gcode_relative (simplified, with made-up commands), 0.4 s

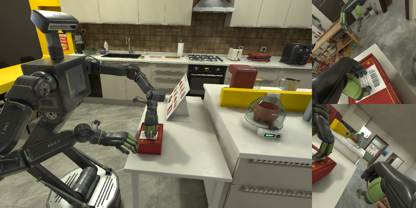R 447 -234 881, 55 8 -83, 82 12 56, 31, tips 15 24 124, 21 69 125, 4 70 125, -12 71 122, -28 73 109. L 492 -15 823, -2 1 -100, -5 100 1, 32, tips 15 -22 124, 21 -70 125, 4 -69 124, -13 -72 122, -27 -74 109. Base. Camera 606 -810 1394, -8 90 -43, 99 10 2

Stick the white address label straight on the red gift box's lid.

T1 G91 G1 X-1.3 Y1.8 Z0.3 A0.0 B0.0 C0.0 S31.3
T2 G91 G1 X0.0 Y0.0 Z0.0 A0.0 B0.0 C0.0 S35.7
T2 M100 (middle) 0.8 -1.1 0.0
